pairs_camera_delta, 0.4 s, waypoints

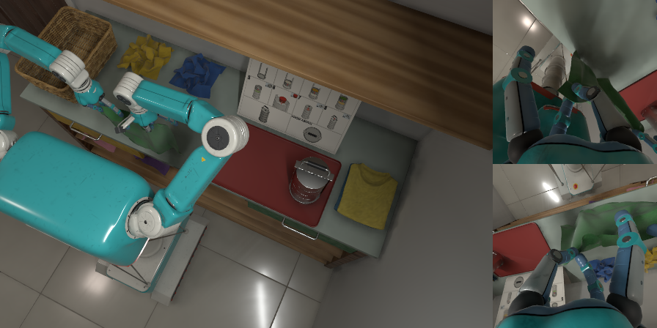R -300 -122 1163, 1 34 94, -8 -94 34, 0, tips 0 -3 123, 75 0 122, 0 10 122, -76 0 122. L -473 -185 1202, 7 37 93, 39 -86 32, 0, tips 0 3 124, 75 0 122, 0 -4 127, -75 0 122. Base. Camera 1330, 0 -34 -94

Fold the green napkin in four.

R: position x=-1 y=+6 z=+5 rotation rx=-0.1 ry=-0.4 rz=-1.1 grip=+1 thumb thumb_x=+0 thumb_y=+26 thumb_z=-22 index index_x=+2 index_y=+0 index_z=+0 middle middle_x=+0 middle_y=-35 middle_z=-30 ring ring_x=+0 ring_y=+0 ring_z=+0 | L: position x=-7 y=-1 z=-4 rotation rx=+1.3 ry=-3.4 rz=+1.8 thumb thumb_x=+0 thumb_y=-28 thumb_z=-24 index index_x=+1 index_y=+0 index_z=+0 middle middle_x=+0 middle_y=+45 middle_z=-41 ring ring_x=-1 ring_y=+0 ring_z=+0 | base forward=+0 left=+0 turn_left=+0.0
